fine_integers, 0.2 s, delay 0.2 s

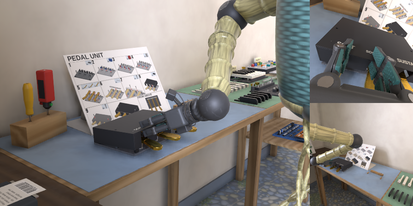R 579 7 75, 90 6 -43, 7 -100 1, 47. Camera -124 826 432, 62 -74 -26, -76 -65 0
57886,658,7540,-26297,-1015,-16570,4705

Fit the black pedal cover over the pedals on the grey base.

57899,631,7422,-26296,-1013,-16567,6205
